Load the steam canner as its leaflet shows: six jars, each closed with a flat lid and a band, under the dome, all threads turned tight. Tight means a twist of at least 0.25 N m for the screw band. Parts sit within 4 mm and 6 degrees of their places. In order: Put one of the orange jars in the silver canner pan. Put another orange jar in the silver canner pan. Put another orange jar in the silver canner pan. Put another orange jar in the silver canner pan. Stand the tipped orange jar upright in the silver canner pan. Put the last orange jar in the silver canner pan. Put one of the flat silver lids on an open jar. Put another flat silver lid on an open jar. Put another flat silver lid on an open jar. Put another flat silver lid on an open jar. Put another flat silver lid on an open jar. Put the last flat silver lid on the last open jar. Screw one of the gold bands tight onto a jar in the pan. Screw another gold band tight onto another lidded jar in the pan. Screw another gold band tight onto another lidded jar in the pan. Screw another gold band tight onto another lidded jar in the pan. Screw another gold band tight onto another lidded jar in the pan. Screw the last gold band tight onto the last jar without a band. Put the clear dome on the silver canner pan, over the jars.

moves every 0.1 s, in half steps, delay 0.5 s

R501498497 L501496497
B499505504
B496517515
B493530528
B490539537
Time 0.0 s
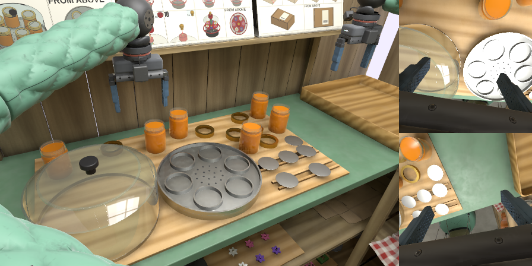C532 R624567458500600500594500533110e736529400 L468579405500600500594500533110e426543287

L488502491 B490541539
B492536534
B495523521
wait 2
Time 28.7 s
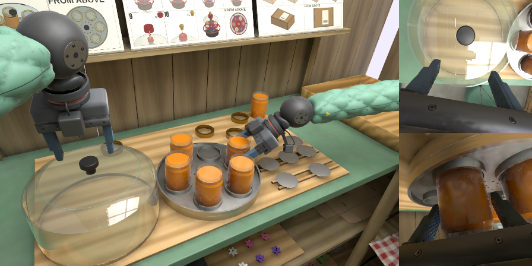C532 R531619410423564491512500401080e697560410 L451577353494598520596500529079e405546228

R566486587516450450500
R556494605522442443500e417460530
R550496614530438442503e399450533
R543494618538438446500e400450528
R541494623542440451500e404456522
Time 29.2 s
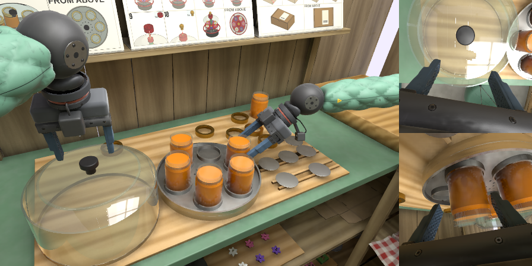C532 R542612414429569487519501402080e705558406 L451577352494598520596500529079e405546228

R539490629544444458500e414458516
R536490632546446464500e428466512
R532486640550446469500e443474508
R529488638552448474500e457482505
R525486633548454480500
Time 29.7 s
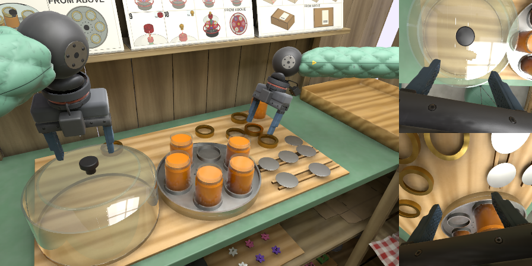C532 R556611440476595482564502423083e690549411 L451577353494598520596500529079e405546228

R523484620544458486500
R516488590533468492500
R512492562524480495500
R505494530514490497500
hold
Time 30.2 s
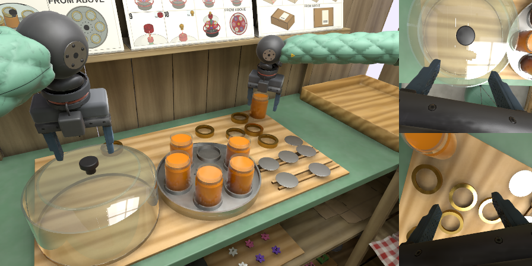C532 R564609471505599514591501458083e677540413 L451577353494598520596500529079e405546228

hold
hold
hold
hold
R504500501
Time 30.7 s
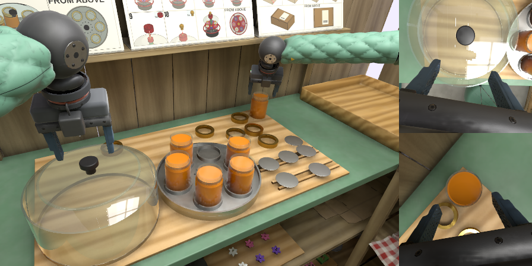C532 R568607495506590544599500486083e677539413 L451577353494598520596500529079e405546228

hold
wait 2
R504524511
R506548523
R507564531e469532515
R507556531
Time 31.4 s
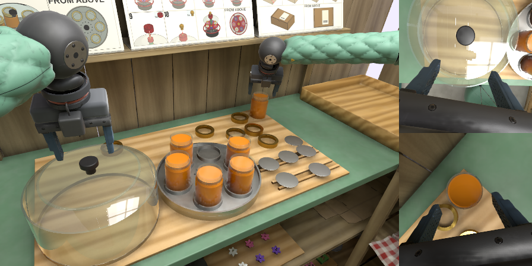C532 R568607495506589545599500486083e677540413 L451577353494598520596500529079e405546228

R506542521
R505526513
R502510506
R503504501
R502500499
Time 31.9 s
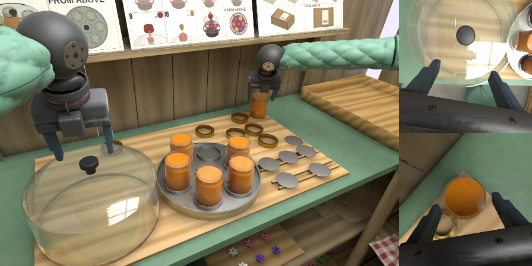C532 R568615499506589545599500486083e675543414 L451577353494598520596500529079e405546228

R502500499500502500473
hold
hold
hold
hold
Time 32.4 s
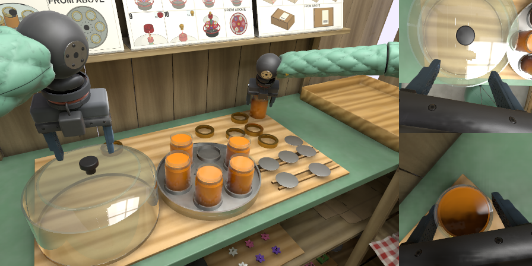C532 R569622503506589545599500486083e673546416 L451577353494598520596500529079e405546228

hold
R501492497
R501480496
R495466487
R481456465500506500500
R465454438500510500500
R449458419500516500500
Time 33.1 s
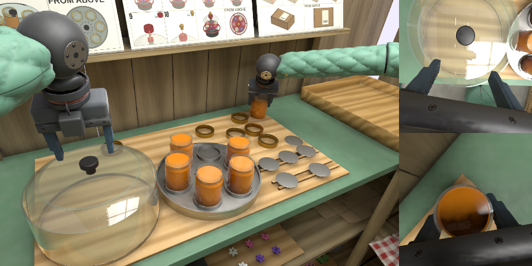C532 R569623503506589545599500485066e673547416 L451577353494598520596500529079e405546228

R443466408500520500500e446474503
R439478403500524500500e436478504
R436482402500526500500e429482505
R439488403500526500500e426490506
R438490401500526500500e423492505
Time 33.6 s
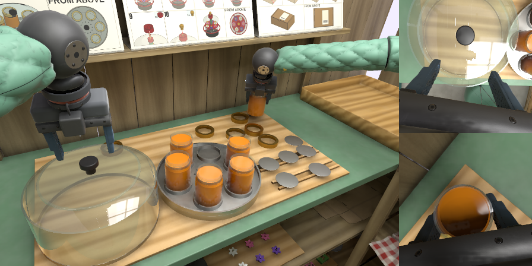C532 R565616497508589544598500482066e672543415 L451577353494598520596500529079e405546228

R438494401500526500500e418492502
R436498402500526500500e413494502
R434498403500526500500e410494499
R437500404500526500500
R438500401500526500500
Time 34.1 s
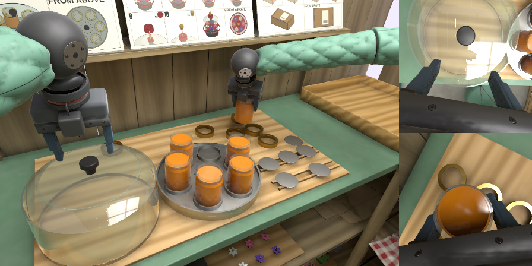C532 R549611473517589542593500462066e660536415 L451577353494598520596500529079e405546228

R439500403500526500500
R442500411500524500500
R451500424500522500500
R464498443501516502500e440506492
R477496460501510502500e455504493
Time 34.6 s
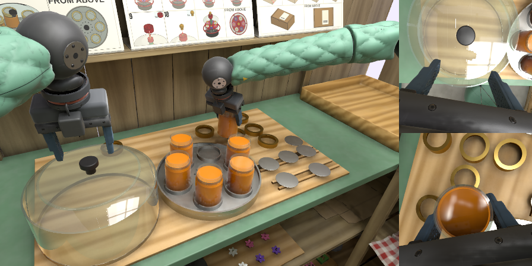C532 R530611446527589537580500440066e641532415 L451577353494598520596500529079e405546228

R491494482e473506497
R497494492498502501500e483510500
R502494499
hold
R504498499
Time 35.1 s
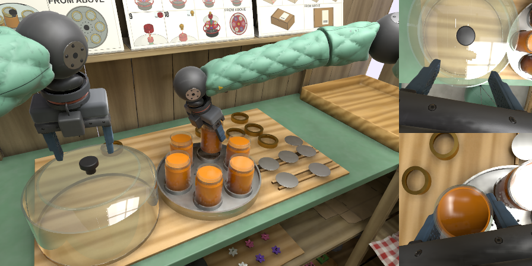C532 R517612427533589531568501427066e623532413 L451577353494598520596500529079e405546228

R504508499
R504520501
R504524501
R504520499
R504512499
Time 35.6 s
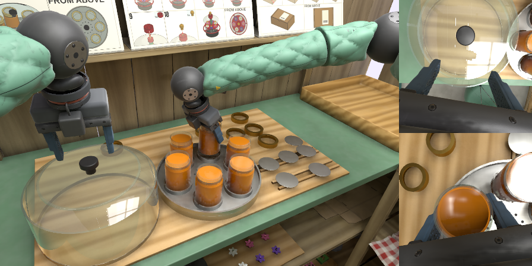C532 R516612425533589530567500426066e621532412 L451577353494598520596500529079e405546228

R502506499500500500514
hold
hold
hold
R501494497
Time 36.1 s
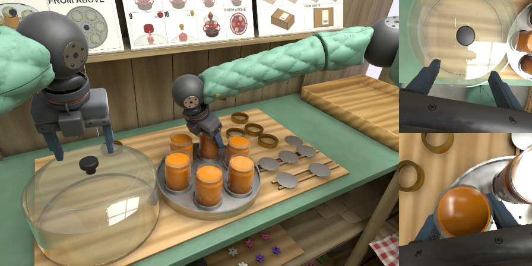C532 R517618425533589530567500426066e621535413 L451577353494598520596500529079e405546228

R497478492
R491458486
R487436483499498503500
R491426486497496503500
R515430501494492507500
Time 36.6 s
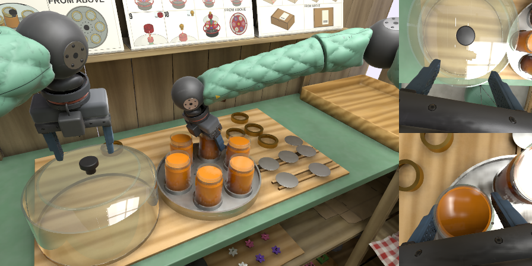C532 R517619425534589530567500426080e621535413 L451577353494598520596500529079e405546228

R547448517491490510500e562490507
R584476525486486514500e604508517
R606500521483484517497e631528520
R614526509479482518500e644548520
R609542494478480516500
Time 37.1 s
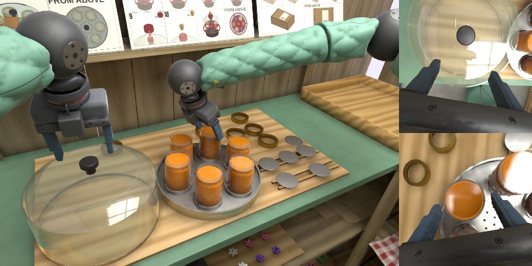C532 R514606423532590529568500427080e621530412 L451577352494598520596500529079e405546228

R604556481478480515500
R600564472478482515500
R591566464479482512500
R574560464481484511500e585556492
R552548468484488508500e557542494
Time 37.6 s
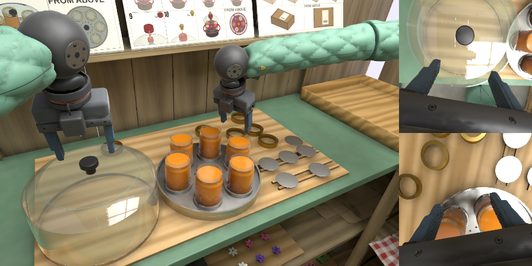C532 R534604427517596521577501436077e650532415 L451577353494598520596500529079e405546228

R535530479489492506500
R517514487
R507504495
hold
hold
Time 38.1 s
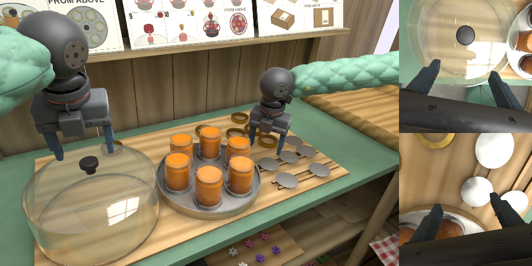C532 R558620420503600505586500450077e681548414 L451577353494598520596500529079e405546228

R503514497
R504530494
R505536496
R504530499
R502520499497500499500
R501508497
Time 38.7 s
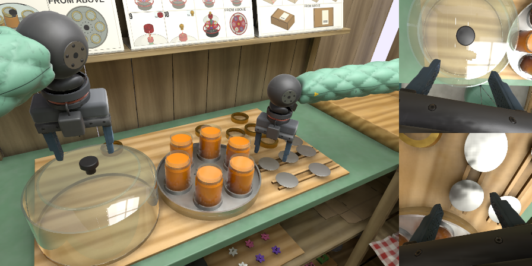C532 R562624417500600500588500453077e687551413 L451577353494598520596500529079e405546228

R502500499500500500500
hold
hold
R502498499501500502484
hold
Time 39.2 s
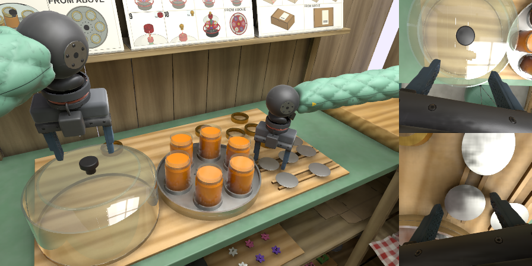C532 R562632416500600500588500453077e687555414 L451577353494598520596500529079e405546228

R502498499500500500500
hold
hold
R502496499
R502492499
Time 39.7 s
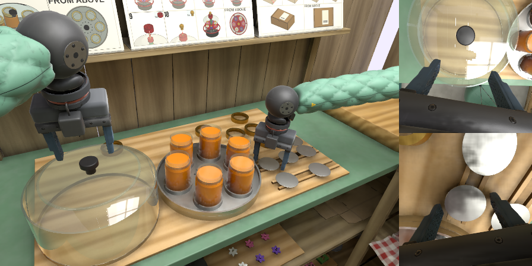C532 R562632416500600500588500453072e687555414 L451577353494598520596500529079e405546228

R502478499
R501458497e491482499
R497430497e490468497
R488406496e484460497
R475392494e470458500
R463394492e456456503
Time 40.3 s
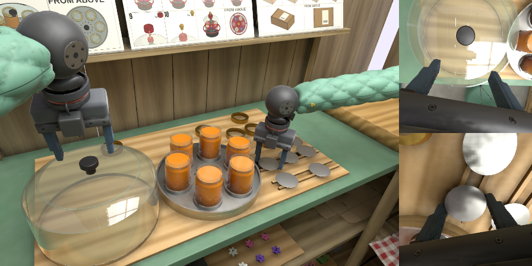C532 R562632416500600500588500453065e686555414 L451577353494598520596500529079e405546228

R446418488e439462508
R432446484
R420476478
R418490479
R436502483
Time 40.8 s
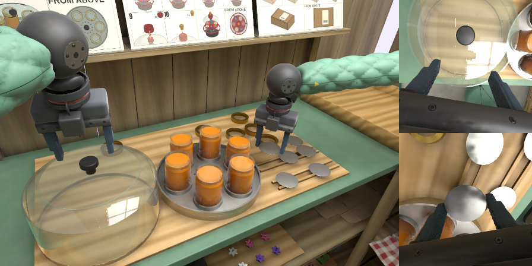C532 R560617416500600500588500453065e685546412 L451577353494598520596500529079e405546228

R457502488e445498507
R483500494
R497496497
hold
hold
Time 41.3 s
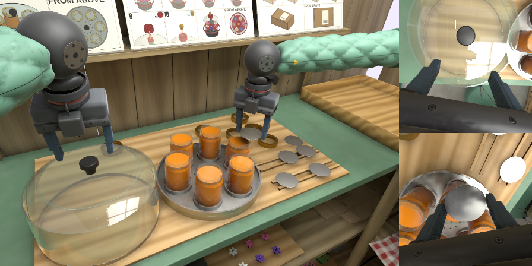C532 R541602412501600500588499453065e667539415 L451577353494598520596500529079e405546228

R501508502
R501518502501500502500
R503516501
R504506501500500500511
R504500499500500500500
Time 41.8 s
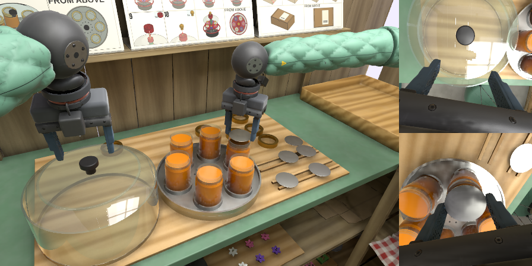C532 R535602410500600500588500453065e661538416 L451577353494598520596500529079e405546228

hold
hold
R504494499
R512486493
R524476485
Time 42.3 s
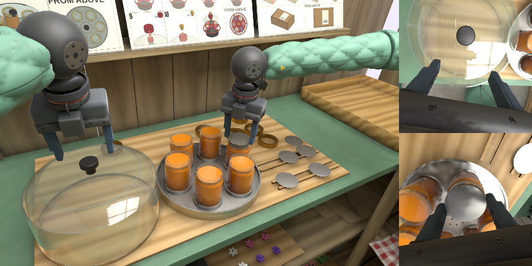C532 R535605411500600500588500453065e661540416 L451577353494598520596500529079e405546228

R550474467
R573482450
R589502446e572506488
R593524451500500500503e576516487
R588552468e569532490
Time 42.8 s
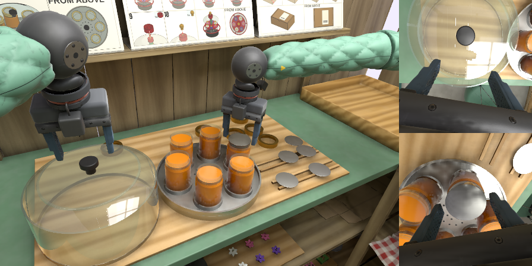C532 R536605410500600500588500453076e662540416 L451577353494598520596500529079e405546228

R583574482e567548492
R571578495e557548494
R559574500e545546494
R543552501
R530534500
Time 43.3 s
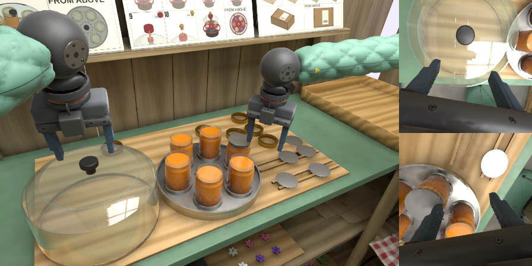C532 R551603401499600500588501453076e679539413 L451577352494598520596500529079e405546228

R515514501
R506502500
hold
hold
R502514499
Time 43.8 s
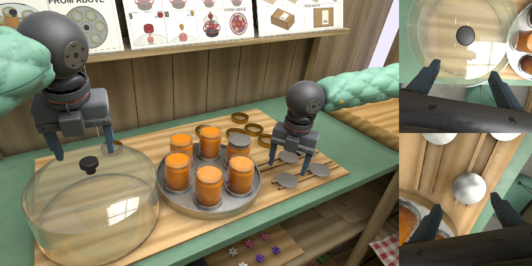C532 R570622398500600500588500453079e694550410 L451577353494598520596500529079e405546228

R502532499
R504538499
R504530499
R502516499500500500500
R502508499500500500483
